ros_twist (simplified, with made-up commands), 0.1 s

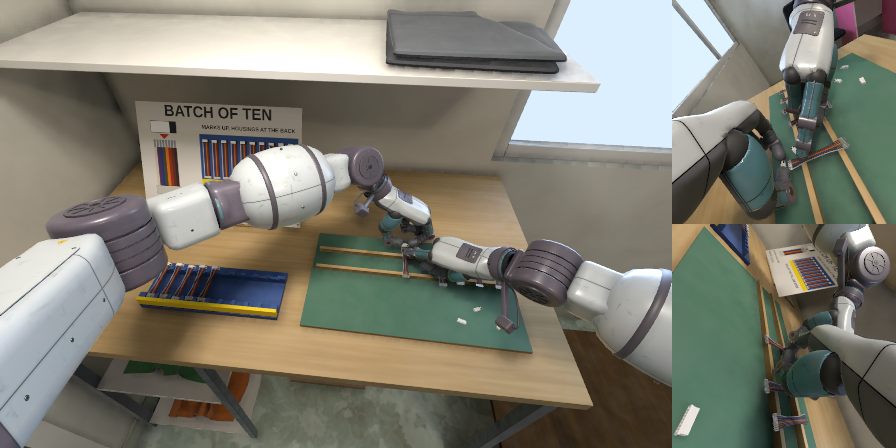R 653 -245 20, 43 -6 -90, 56 80 21, 0, tips 44 96 117, 38 139 148, 8 49 80. L 726 -172 20, -5 -5 -100, -1 100 -5, 3, tips 24 -40 134, 27 -73 136, 9 -55 79. Base. Head 0 46. Camera 201 0 630, 70 0 -71, 0 -100 0

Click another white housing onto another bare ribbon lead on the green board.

right_twist: {linear: {x: -0.010, y: -0.001, z: -0.027}, angular: {x: 0.00, y: 0.00, z: 0.00}}
right_gripper: {position: 0.000}
right_thumb: {thumb_x: 0.000, thumb_y: 0.000, thumb_z: 0.000}
right_index: {index_x: 0.000, index_y: 0.000, index_z: 0.000}
right_middle: {middle_x: 0.000, middle_y: 0.000, middle_z: 0.000}
left_twist: {linear: {x: 0.000, y: 0.000, z: 0.000}, angular: {x: 0.00, y: 0.00, z: 0.00}}
left_gripper: {position: 0.000}
left_thumb: {thumb_x: 0.000, thumb_y: 0.000, thumb_z: 0.000}
left_index: {index_x: 0.000, index_y: 0.000, index_z: 0.000}
left_middle: {middle_x: 0.000, middle_y: 0.000, middle_z: 0.000}
cmd_vel: {linear: {x: 0.000, y: 0.000}, angular: {z: 0.00}}
head: {pan: 0.00, tilt: 0.00}
